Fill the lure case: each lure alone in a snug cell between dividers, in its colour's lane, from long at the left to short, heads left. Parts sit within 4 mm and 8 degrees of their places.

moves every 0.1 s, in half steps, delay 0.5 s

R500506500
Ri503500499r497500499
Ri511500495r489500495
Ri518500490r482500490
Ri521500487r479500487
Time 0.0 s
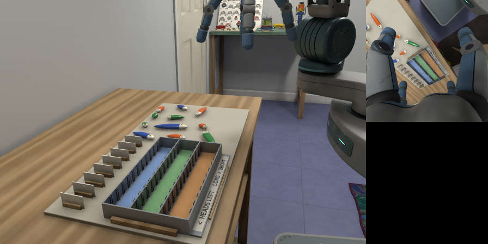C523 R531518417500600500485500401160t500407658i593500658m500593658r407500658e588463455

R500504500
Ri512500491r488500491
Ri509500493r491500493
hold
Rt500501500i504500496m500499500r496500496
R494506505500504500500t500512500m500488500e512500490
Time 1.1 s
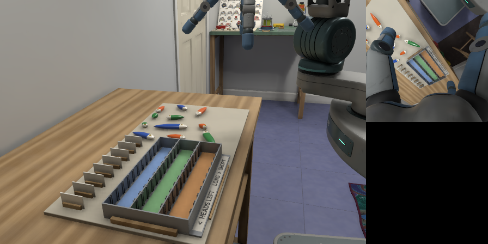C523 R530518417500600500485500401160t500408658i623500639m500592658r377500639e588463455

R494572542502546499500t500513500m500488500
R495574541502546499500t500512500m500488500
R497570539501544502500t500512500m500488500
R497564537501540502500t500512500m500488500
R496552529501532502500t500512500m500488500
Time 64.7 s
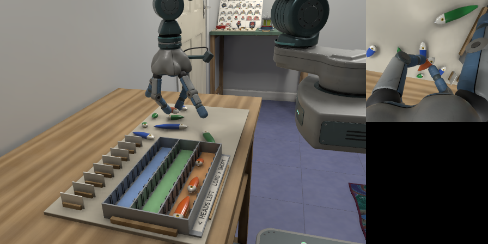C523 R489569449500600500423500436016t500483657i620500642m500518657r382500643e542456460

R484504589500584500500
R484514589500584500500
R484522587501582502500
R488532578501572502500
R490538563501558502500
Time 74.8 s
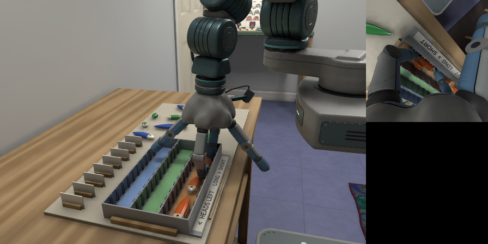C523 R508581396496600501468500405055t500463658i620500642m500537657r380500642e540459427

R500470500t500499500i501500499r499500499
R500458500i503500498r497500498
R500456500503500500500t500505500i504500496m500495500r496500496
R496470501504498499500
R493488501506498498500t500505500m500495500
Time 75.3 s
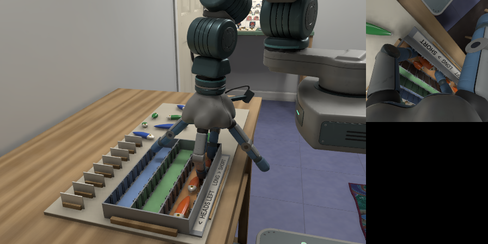C523 R508581396496600501468500405062t500459658i620500642m500540657r380500642e540459427

R488500502509498498500t500505500m500495500
R488502502509498498500t500505500m500495500
R488502502509498498500t500505500m500495500
R487502503510498497500t500505500m500495500
R487502503510498497500t500505500m500495500
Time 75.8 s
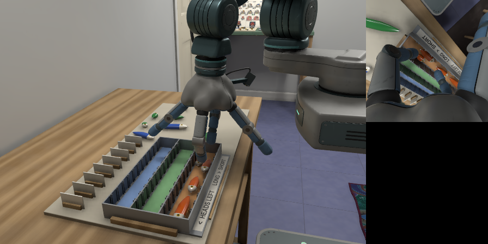C523 R508572396496600502468501405056t500463658i623500639m500537657r377500639e544455432

R488502502509496498500t500505500m500495500
R490504503510496499500t500505500m500495500
R487504503510498499500t500505500m500495500
R488510502509498498500t500505500m500495500
R493516501506498498500t500505500m500495500
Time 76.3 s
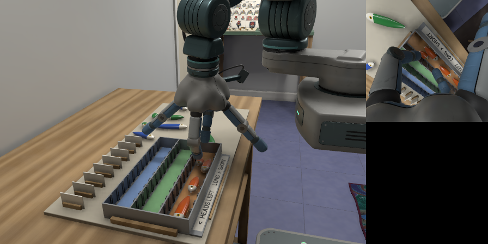C523 R505571397498599510470509405041t500470658i624500638m500530657r376500638e541457428

R496516501t500505500m500495500
R498514501501500502500t500505500m500495500
R500510500t500505500m500495500
Rt500505500m500496501
Rt500504500m500497501
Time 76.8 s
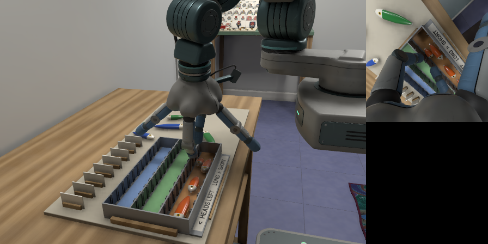C523 R502572398500598519473518405026t500478658i624500638m500523657r376500638e538459423

Rt500501499m500501500
Rt500503499i499500501m500498499r502500501
R501500502i497500502r503500503
R501490502i497500503r504500504
R501486502500502500500i496500503r505500505
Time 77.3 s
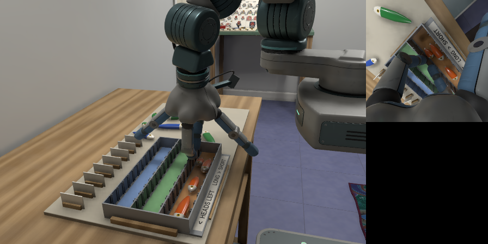C523 R502574397500598520473519405009t500486658i624500638m500514657r376500638e537460421

R501490502502504499500i495500504r503500502
R500500503502506499500i503500498m500501501r496500496
R500510500500506500500i502500499m500500501r497500497
R501514502500504500500t500501500i499500500m500499500r499500499
R501514502500502500500i498500502r502500502
R500512500t500498501i503500497m500500501r497500498
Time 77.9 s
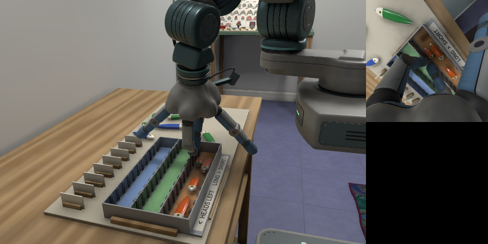C523 R502572398500598520473519406002t500490657i621500641m500511656r380500642e538459422

Rt500498501
hold
hold
Ri501500499m500502501
R502506499
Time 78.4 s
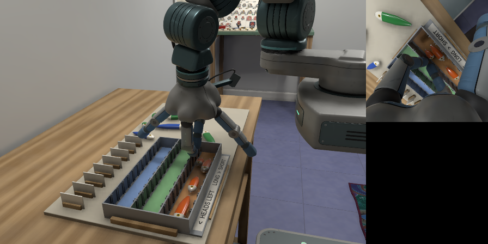C523 R502574398501598520469520407001t500491657i619500642m500511656r379500641e537460422

R509518495504494499500
R515530490506488498500m500503502
R512532493506490498500
R504520499m500501501
R502510509
R504506515m500499499
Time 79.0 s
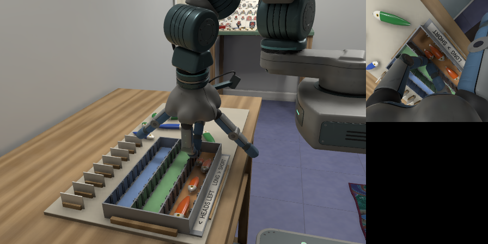C523 R502575398501598520469520407001t500489658i624500638m500509656r376500638e536460421

R507506518
R507504518498498501500
R510504518
R514504517
R517504514
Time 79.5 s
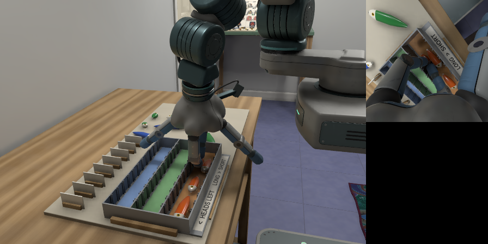C523 R504579397501597524475523406003t500490657i624500638m500512658r376500638e535462417

R517504514
R513504512t500500499m500498499
R509502508
R504500505t500501499
R501496502
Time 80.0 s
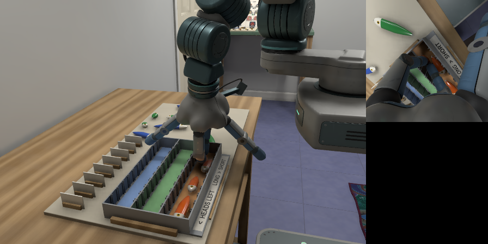C523 R507579402500597523476523406005t500488658i624500638m500512658r376500638e537461420

R500488500m500499500
R497480500m500500501
R488476502t500500501
R480478504m500501500
R485490504
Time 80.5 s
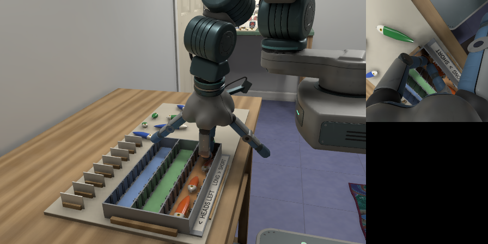C523 R510579404500597523476523406004t500488657i624500638m500511657r376500638e539460422

R494498502
hold
R500502500500498500500
hold
hold
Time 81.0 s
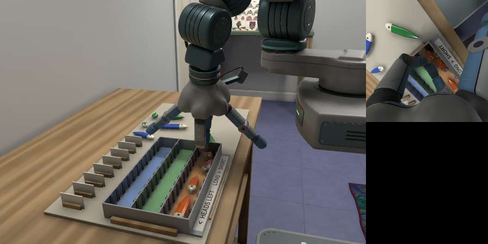C523 R507574405500597523476522406003t500489658i624500638m500511658r376500638e540458425

R510520497496520501500e500508506
R519534495491534502500
R516532497491526502500
R504520499
R500512503500498500500
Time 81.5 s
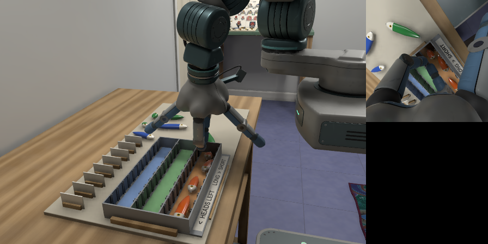C523 R507574405500597523476523405003t500489658i624500638m500511657r376500638e540458425

R500506506500492500500
R501504504500492500500
R501504504500492500500
R501502504
R500498503m500499500
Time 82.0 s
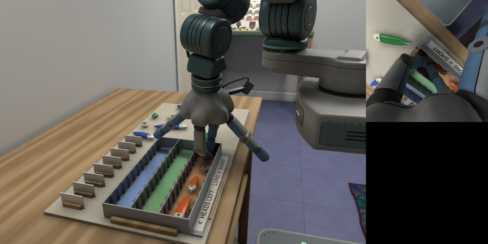C523 R509579404502598519461518410004t500489658i624500638m500511657r376500638e539460425

R501488502
R498480501
R490476503
R480480507
R484488506
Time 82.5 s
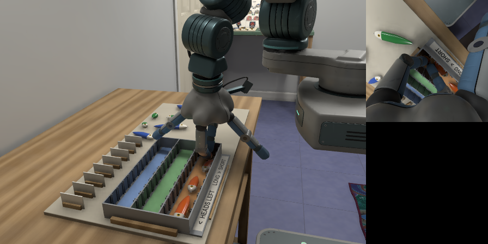C523 R509579405501598519466518408004t500489658i624500638m500512657r376500638e539460425

hold
hold
hold
R502504499503500497500t500506500m500495500
R502502499507500496500
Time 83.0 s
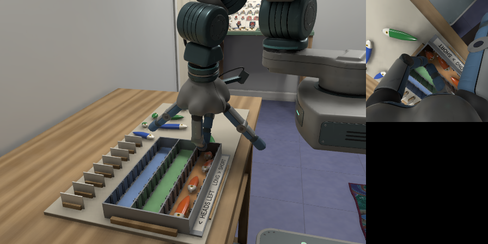C523 R507574406501598519466518408003t500489658i624500638m500511657r376500638e541458428

R503502497515498493500t500503499m500497500
R506504495522498489500t500503499i499500501m500497499r501500501
R506506492528498487500
R509508492531498484500t500503499
R508514494528498487500i499500501r501500501
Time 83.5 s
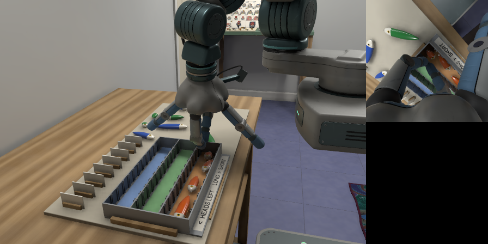C523 R507573406502598520466520408000t500492658i624500638m500509658r376500638e540458428

R506520495522498489500
R506518498515500493500
R504514499510500497500
R502512499
R500510500
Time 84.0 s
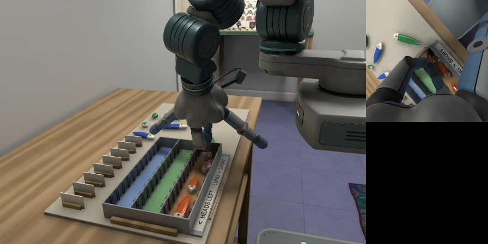C523 R509574405511591539471541413000t500493658i623500639m500509658r377500639e535463416

R498506501
hold
R500504503m500497499
hold
R500502503m500498499
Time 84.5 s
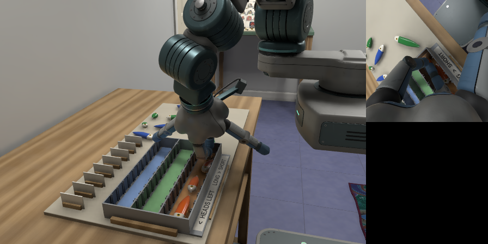C523 R510577405516585551474553420000t500493658i622500640m500509658r378500640e531468406

Rt500502499
R500498503
R500494500
R500484500
R498474501
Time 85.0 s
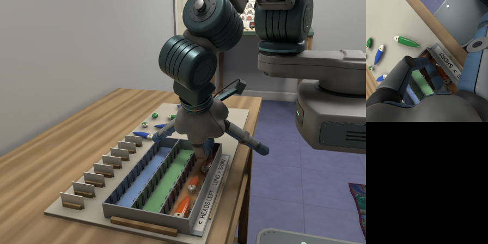C523 R510578405516585551474553419000t500492659i622500640m500508658r378500640e531469406

R488472505
R478478508
R483488504
hold
R500502500
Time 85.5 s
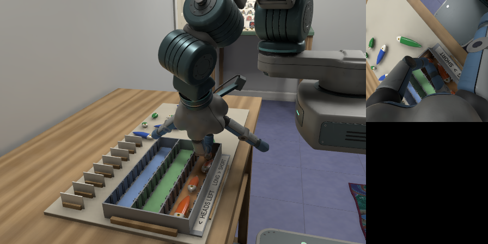C523 R510576405516585550474553419000t500493659i622500640m500509658r378500640e531467407

hold
hold
R500502500
hold
hold
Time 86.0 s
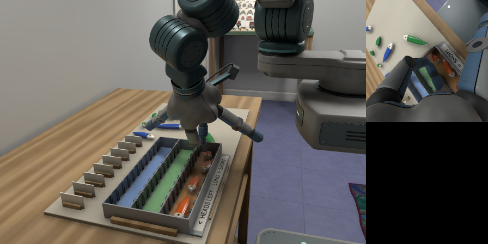C523 R506570406516585550474553419000t500493659i622500640m500509658r378500640e531465409

R500502497497500500500t500500499m500500499
R500502494491500502500t500495499i501500499m500504499r499500499
R499502490484500506500t500492499i502500498m500507499r498500498
R500500487478500508500
R502500480471500512500i501500499r499500499
R502500477466500513500
R502500477463500512500
R501504476463500512500
R500510479465500511500
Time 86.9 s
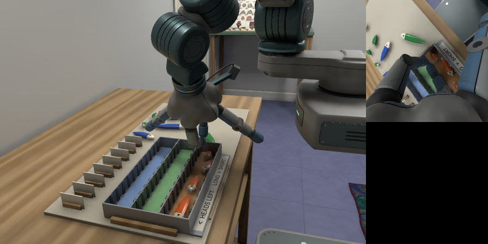C523 R506571405514588545473548416005t500488657i623500639m500512657r377500639e533464411

R501516483471500509500
R501516489480500507500
R501514492487500506500
hold
R500504500497500500500
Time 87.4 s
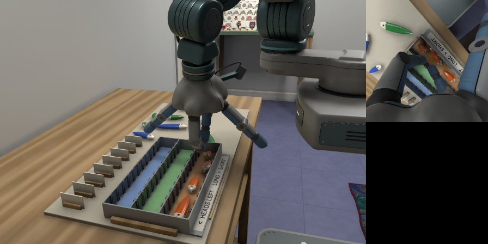C523 R506571399505598521469522407012t500484657i624500638m500516657r376500638e539458425

hold
hold
hold
R509516498500502500500
R516530494e499514493
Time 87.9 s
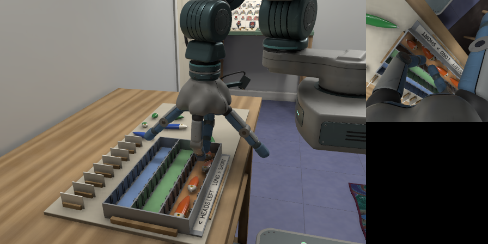C523 R506574395497600501469500405012t500484657i624500638m500516657r376500638e541457430

R513530494500502500500e501512492
R504518499
R495510497500494500500
R489506496500486500500
R486506496500482500500
